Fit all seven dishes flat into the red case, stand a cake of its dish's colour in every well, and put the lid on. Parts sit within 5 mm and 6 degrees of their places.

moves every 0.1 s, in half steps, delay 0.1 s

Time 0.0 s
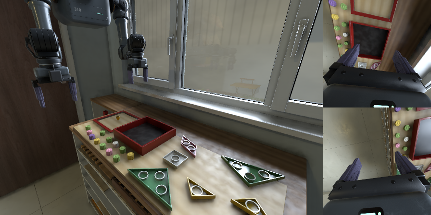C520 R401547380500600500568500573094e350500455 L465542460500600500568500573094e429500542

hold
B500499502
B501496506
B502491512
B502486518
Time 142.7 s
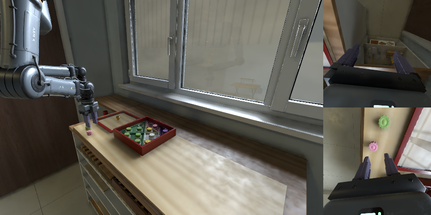C520 R395601438501600500537500593040e397522353 L342589532500600500433500574094e309523449

R490518501501498502500
R498504501
hold
hold
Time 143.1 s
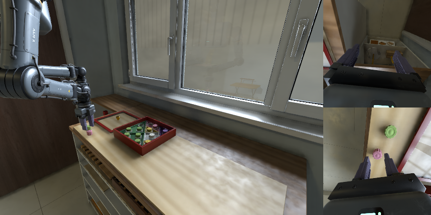C520 R391605438500600500535500594040e395522354 L342589532500600500433500574094e310523449

R499512503
R499524503
R498526501
R500522500500500500497
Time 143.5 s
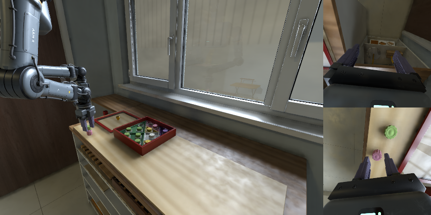C520 R391608439500600500535500594040e394522355 L342589532500600500433500574094e310523449

R500518500
R500516500
R500510500
hold
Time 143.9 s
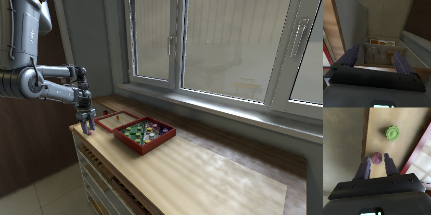C520 R391612439500600500535500594040e392523356 L342589532500600500433500574094e310523449

R500500500500500500497
hold
R500500500500500500497
hold
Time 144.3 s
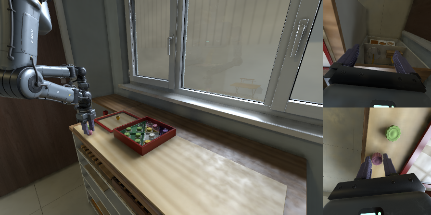C520 R391613439500600500535500594034e392523356 L342589532500600500433500574094e310523449

R500500500500500500497
hold
R500500500500500500497
R500496500
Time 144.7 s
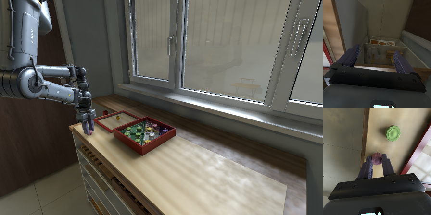C520 R391613439500600500535500594028e392523356 L342589532500600500433500574094e310523449

R500482500
R502466499500500500497
R509444501500496500500
R520430504499490498500
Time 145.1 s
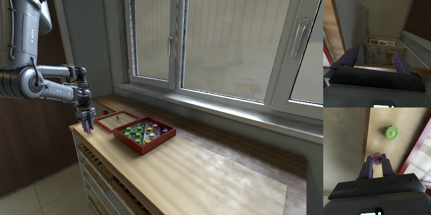C520 R391609439500600500535500594026e393522355 L342589532500600500433500574094e310523449

R551442513499480498497
R579462523500474500500
R592480524501472502500
R596494523498470501500
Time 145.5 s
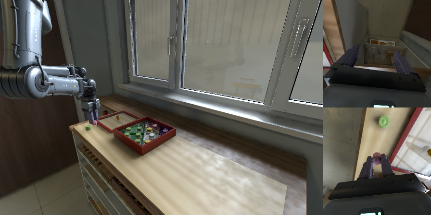C520 R402596442500600500522500598025e398522354 L342589532500600500433500574094e310523449

R598500523498470501500
R601500526500470500500
R599500524502470499497
R599498524501470497500
